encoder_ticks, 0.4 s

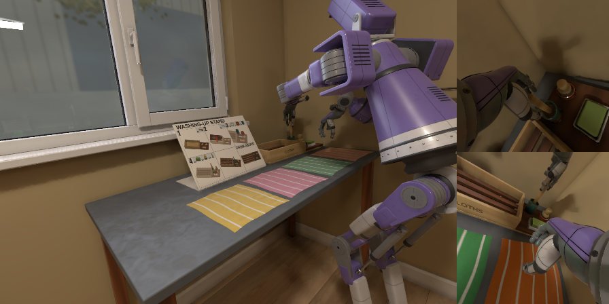R joints 44 27 -33 134 10 -102 43, 430 -114 113, 0 0 -100, 100 0 0, 52, tips 15 14 124, 24 80 125, 6 80 125, -10 40 66. L joints 105 2 -78 50 51 -61 38, 691 -57 168, 0 0 -100, -97 24 0, 43, tips 15 -18 124, 24 -75 125, 6 -75 125, -10 -40 66. Torso joints 420. Base. Camera -552 812 329, 93 -31 -21, -34 -94 -8
2545,2358,1669,3570,2161,892,2540,52,15,14,124,24,80,125,6,80,125,-10,40,66,3244,2065,1165,2611,2632,1358,2483,43,15,-18,124,24,-75,125,6,-75,125,-10,-40,66,420,0,0,2048

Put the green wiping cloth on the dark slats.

2544,2359,1669,3571,2160,892,2540,43,15,18,124,24,78,125,6,78,125,-10,41,65,3252,2067,1170,2618,2635,1347,2482,46,15,-16,124,24,-76,125,6,-77,125,-10,-41,66,420,0,0,2048
